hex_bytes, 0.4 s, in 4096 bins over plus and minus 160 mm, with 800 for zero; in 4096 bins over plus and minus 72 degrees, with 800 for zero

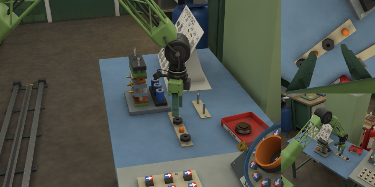R 99 730 1252, 0 100 0, 26 0 96, 60. Base. Camera 793, -2 46 89, 100 5 0

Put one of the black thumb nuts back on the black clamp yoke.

8007FF99F8008008008C3800800800
